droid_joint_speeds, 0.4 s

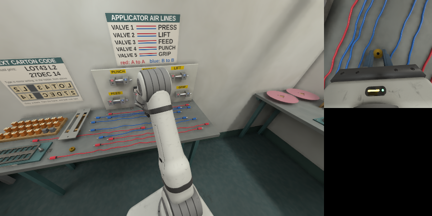R joints 7 30 105 -43 45 106, 593 -170 18, 7 -49 -87, -99 -15 1, 26. Torso joints 375. Base. Head -29 37. Camera 0 108 601, 70 -39 -60, -49 -87 0

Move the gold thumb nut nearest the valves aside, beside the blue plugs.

[0.13, -0.15, -0.02, 0.09, 0.07, -0.26, 1.00, 0.000, 0.000, 0.000, 0.000, 0.00, 0.00]
